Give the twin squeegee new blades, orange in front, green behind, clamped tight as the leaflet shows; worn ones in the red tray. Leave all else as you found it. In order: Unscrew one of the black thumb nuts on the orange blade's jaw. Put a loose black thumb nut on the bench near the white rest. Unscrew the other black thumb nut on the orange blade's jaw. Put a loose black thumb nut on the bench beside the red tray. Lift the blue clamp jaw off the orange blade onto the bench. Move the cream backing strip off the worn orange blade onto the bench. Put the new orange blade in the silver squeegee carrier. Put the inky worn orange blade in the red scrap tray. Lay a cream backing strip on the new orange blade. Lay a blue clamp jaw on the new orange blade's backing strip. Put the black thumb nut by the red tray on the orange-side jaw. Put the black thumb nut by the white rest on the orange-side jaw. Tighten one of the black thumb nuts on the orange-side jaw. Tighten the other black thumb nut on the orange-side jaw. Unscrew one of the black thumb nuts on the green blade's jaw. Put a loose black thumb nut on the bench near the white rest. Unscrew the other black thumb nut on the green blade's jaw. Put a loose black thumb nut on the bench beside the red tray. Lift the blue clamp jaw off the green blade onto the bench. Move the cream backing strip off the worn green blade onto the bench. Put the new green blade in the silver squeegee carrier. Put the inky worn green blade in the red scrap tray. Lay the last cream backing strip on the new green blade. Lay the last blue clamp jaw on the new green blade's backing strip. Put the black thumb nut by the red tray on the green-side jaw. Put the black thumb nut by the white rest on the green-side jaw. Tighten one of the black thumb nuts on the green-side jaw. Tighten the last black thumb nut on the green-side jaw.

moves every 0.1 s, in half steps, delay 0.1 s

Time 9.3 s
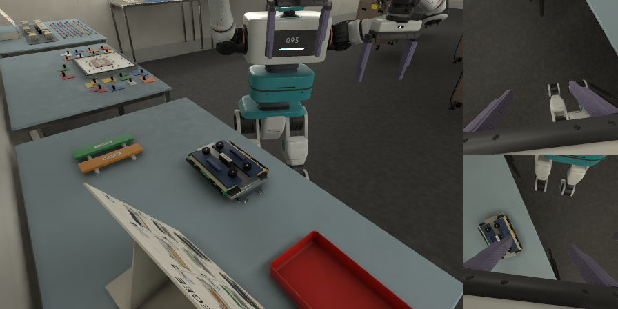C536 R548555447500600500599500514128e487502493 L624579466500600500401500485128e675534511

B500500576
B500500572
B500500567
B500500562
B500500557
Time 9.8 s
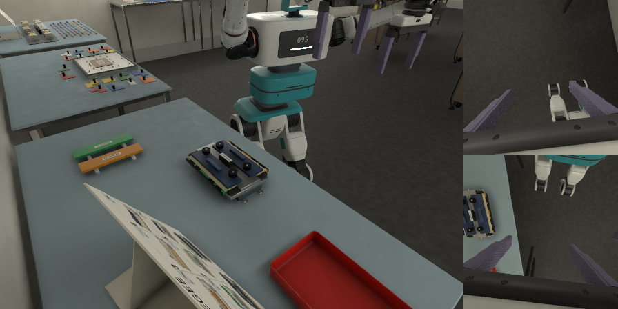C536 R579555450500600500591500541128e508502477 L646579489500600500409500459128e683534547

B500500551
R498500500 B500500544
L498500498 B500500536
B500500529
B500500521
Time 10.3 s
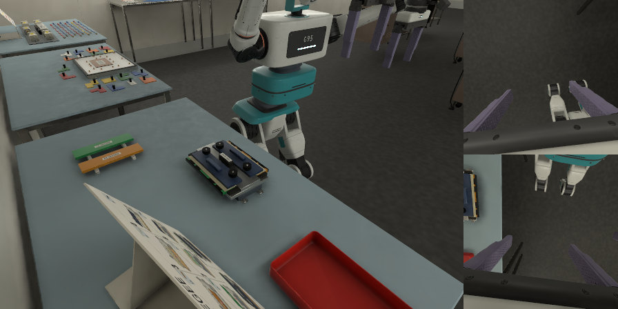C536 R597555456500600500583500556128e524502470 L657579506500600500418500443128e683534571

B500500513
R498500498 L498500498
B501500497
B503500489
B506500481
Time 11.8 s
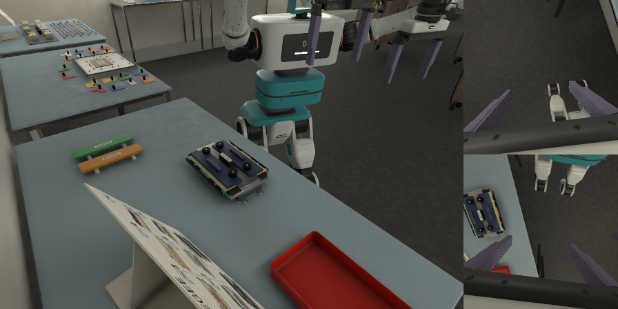C536 R567555433500600500597500525128e504502470 L639579460500600500403500475128e687534519

B522498422
B523498420
B523498419
B523498419
B523498419
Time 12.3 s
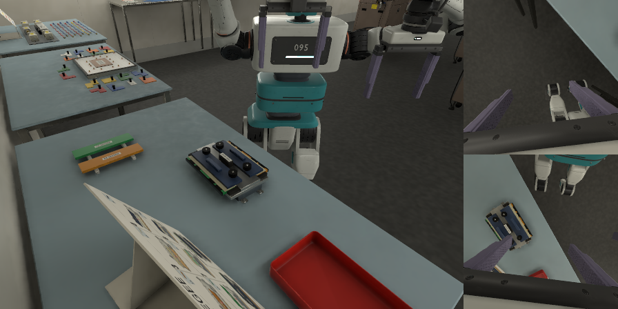C536 R534555424500600500600500494128e486502478 L612579428500600500400500505128e675534470

R498500500 L498500500 B523499420
B523499422
B522498424
B521498427
B520499431
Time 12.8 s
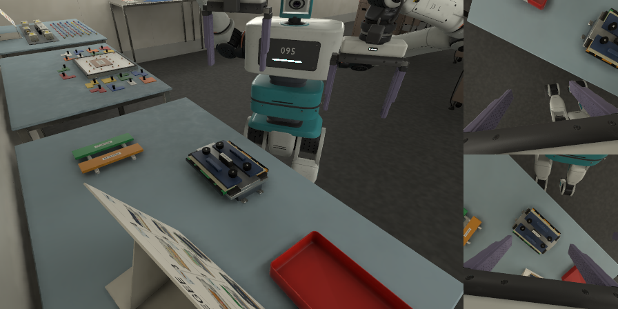C536 R501555425500600500594500465128e471502491 L576579405500600500406500535128e648534426

B518499436
B517499441
B516499446
L502500500 B514500452
R502500498 B511500459
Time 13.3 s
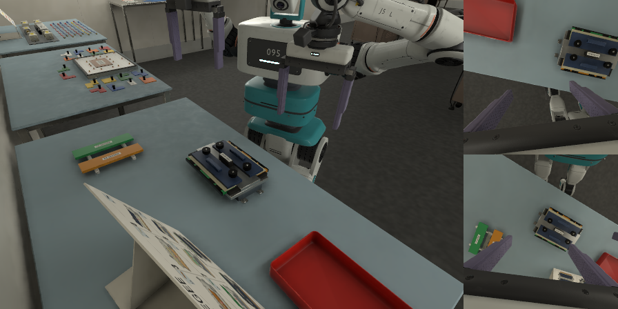C536 R476555433500600500583500444128e462502505 L545579396501600500417500556128e619534399

B509500466
B508499473
B506500480
B504500488
L504498500
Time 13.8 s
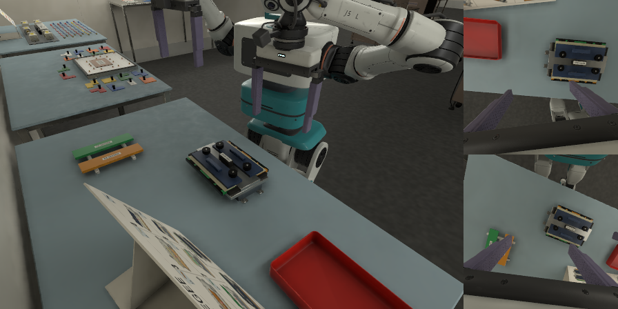C536 R466555439500600500576500435128e460502512 L530579395501600500423501564128e602534388

hold
hold
hold
R500500498
hold
hold
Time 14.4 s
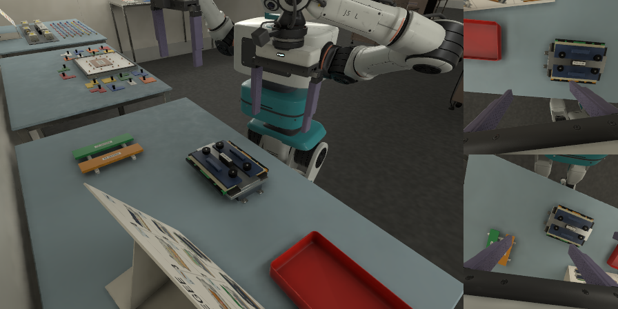C536 R466555438500600500576500435128e460502512 L530579395500600500424500564128e601534387

hold
R512528497500520500460 L507524491500506500460
R525558495500542500460 L514550481500514500460
R535580492500564500460 L521566476500520500460
R541592491500580500500e499504490 L523572474500524500500
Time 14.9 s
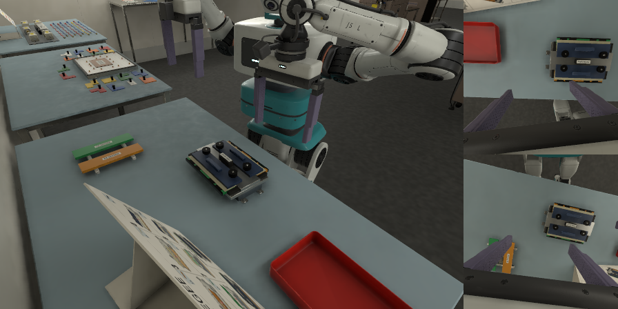C536 R469564438500600500560500420128e460502512 L532586392500600500428500570120e603537386

R541596493500588500460e494510481 L521566476500524500460
R541596493500592500460e505508476 L516556480500520500460
R541594493500594500460e511508473 L514544485500514500471
R539590492498594500460e518506468 L511534489500508500500
R537588492498590500475e516508464 L505518493
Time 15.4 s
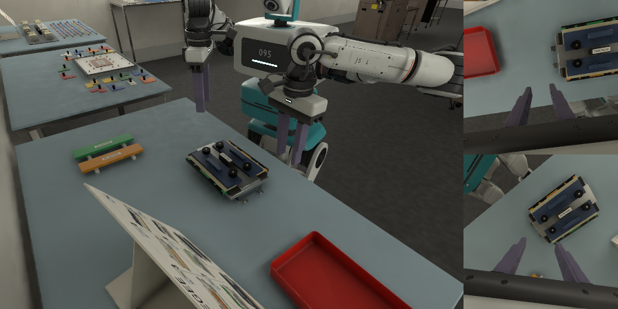C536 R481590435499600501478500402054e462504506 L537602386500600500442500582040e610546385

R537586492498582498500e525508461
R533576494498568498500 L500500500500500500500
R529562495500554500500
R523550497500540500500
R517538496498526500500
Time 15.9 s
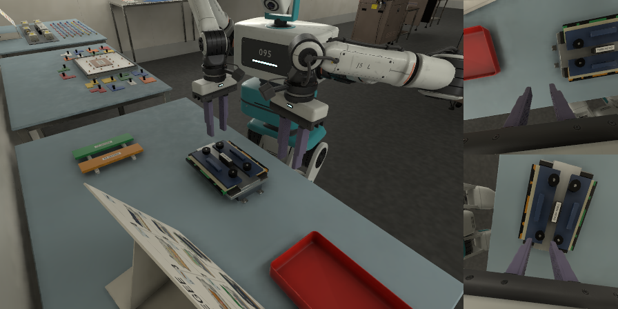C536 R490611433500600501423500436040e469505496 L537603386500600500443500582040e611548385

R508520497498514500500
hold
hold
R498508500
R496516498500498500500
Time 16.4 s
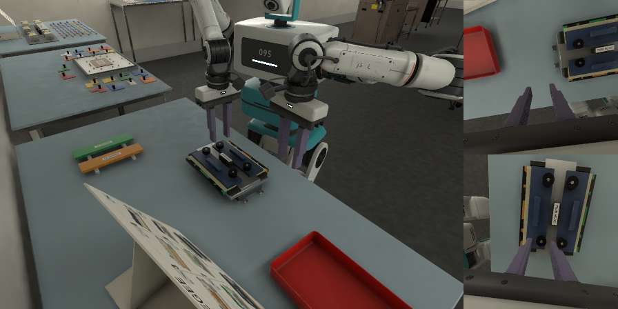C536 R491615433500600500418500443040e472506493 L537603386500600500443500582040e611548385

R498524498
R500528498
R500528500
R500522500500500500460
R500512500
